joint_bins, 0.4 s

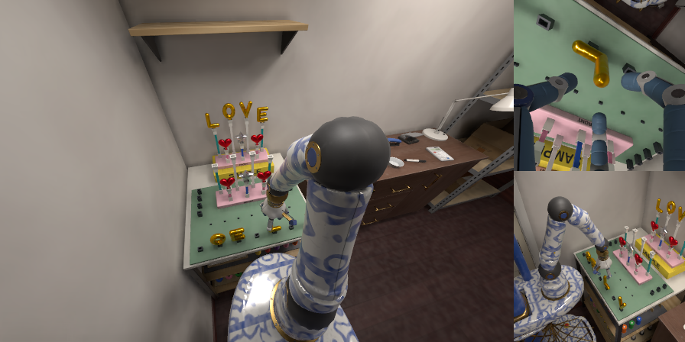R joints 17 12 14 141 -6 23 -88, 364 -20 150, 9 0 -100, 0 100 0, 53, tips 0 -35 146, 30 17 146, -30 17 146. Torso joints 587. Base. Head -14 45. Camera 19 131 814, 68 -17 -71, -24 -97 0

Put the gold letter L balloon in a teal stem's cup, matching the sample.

122 140 123 129 119 116 137 80 128 132 128 125 126 128 131 126 128 128 128 128 128 128 128
